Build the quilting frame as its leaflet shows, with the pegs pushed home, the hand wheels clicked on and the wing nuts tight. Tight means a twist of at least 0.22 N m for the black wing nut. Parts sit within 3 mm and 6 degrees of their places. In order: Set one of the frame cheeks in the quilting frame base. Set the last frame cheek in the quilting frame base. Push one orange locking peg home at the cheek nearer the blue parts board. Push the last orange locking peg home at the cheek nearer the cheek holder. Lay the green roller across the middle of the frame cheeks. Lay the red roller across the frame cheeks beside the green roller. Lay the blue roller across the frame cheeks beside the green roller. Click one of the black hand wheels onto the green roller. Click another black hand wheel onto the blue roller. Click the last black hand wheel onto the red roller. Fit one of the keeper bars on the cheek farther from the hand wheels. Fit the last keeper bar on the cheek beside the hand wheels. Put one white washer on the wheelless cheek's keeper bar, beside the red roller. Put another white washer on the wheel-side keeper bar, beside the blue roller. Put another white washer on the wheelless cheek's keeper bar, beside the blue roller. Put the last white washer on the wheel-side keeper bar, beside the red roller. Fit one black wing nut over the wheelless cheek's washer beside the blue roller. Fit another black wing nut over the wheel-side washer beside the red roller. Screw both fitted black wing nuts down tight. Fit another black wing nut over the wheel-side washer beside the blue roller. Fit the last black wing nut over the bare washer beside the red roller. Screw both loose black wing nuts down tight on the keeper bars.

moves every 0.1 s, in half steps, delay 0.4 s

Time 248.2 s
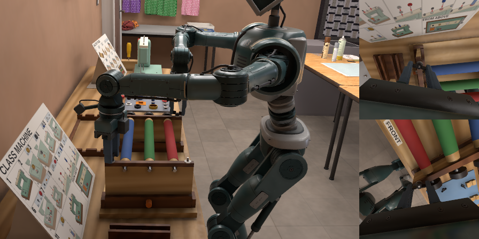C521 R503614566499600500404499530033e508554641 L458614471499600501535499594033e533554459

R500500500500614500500 L498500501501616502500
R500500500500572500500 L498500501501574502500e501494502
R500500500500530500510 L500500500501530502510
R500500500500506500508 L500500500501504502508
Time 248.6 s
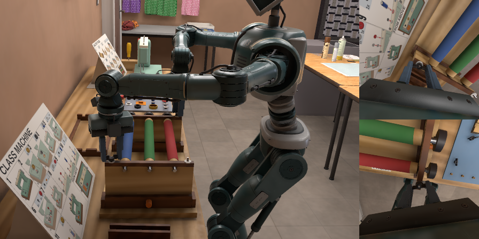C521 R503614566498600500464499593033e508553641 L458614471499600502595500531033e532555459

L500500500500500500500
hold
R500500500500492500500 L500500500500492500500
R500500500500454500500 L502502499500454500500
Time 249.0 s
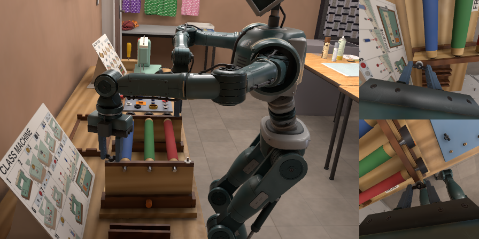C521 R503614566498600501519499598038e508553640 L458614471500600502597501476037e532554460

R500500500500412500500 L502500499500412500500
R500500500500392500500 L500500500500392500500
R500500500500388500500 L500500500500388500500
R498500501500388500500 L500500500502388499500
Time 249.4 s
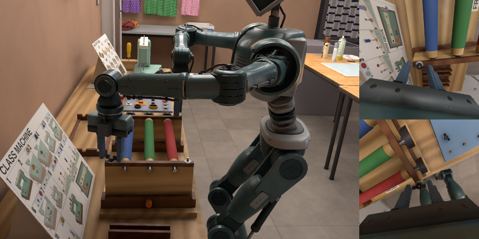C521 R503614566498600501517499599041e508553640 L458614471500600502597501477041e532554460

R498500501500388500500 L501500502502388499500
R500500500500388500500 L501500502501388497500e498496501
R500500500500386500500 L501500502499386498500
R500500500500388500500 L501500502499388498500
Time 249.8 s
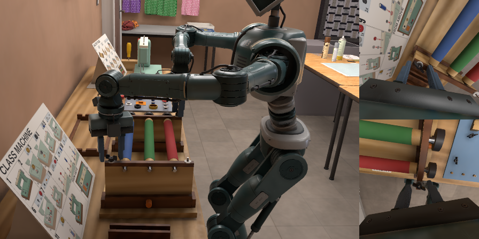C521 R503614566499600500448499585041e508553641 L458614471499600502588500547041e533555459

R500502500500388500500 L501500502500388500500
R500500500500388500500e502502499 L500500500500388500500e500494500
R500500500500386500500 L500500500500386500500
R500498500500386500500 L498498501501386497500
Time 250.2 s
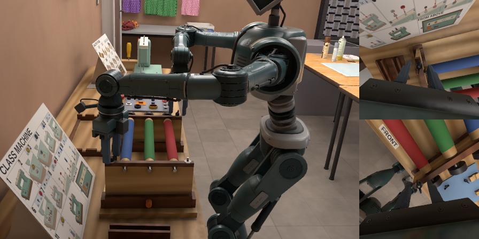C521 R502614566499600500402499521041e508554641 L458614471499600501526499596041e533554459

R500500500500388500500 L501500502501388497500
R500500500500388500500 L500502500499388498500
R499500498500394500485 L498500501500396500485
R499500498500434500500 L498500501500434500500
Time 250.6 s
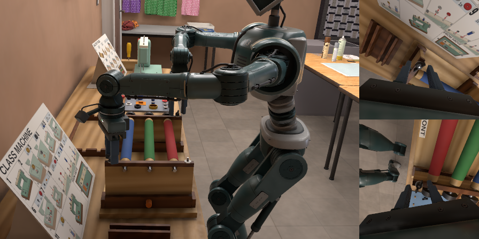C521 R502614567500600500418500443041e508554641 L458614472498600501447499585041e533554459

R500500500500476500500 L500500500500474500500
R500500500500496500500
R500500500500508500500 L500500500500508500500
R500500500500550500500 L500500500500550500500e498496501
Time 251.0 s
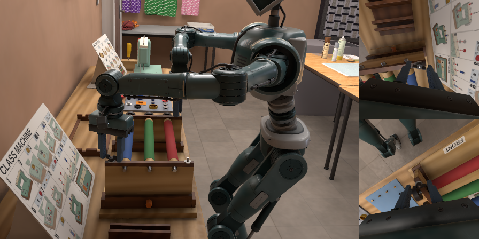C521 R502614566500600501485501401037e508555641 L458614472500600500402499521039e532554460

R500500500500596500490 L502500499500596500490
R500500500500620500500 L502500499501620502500
R500500500500622500500 L501500497501624502500
R501500502500624500500 L499500498499624503500
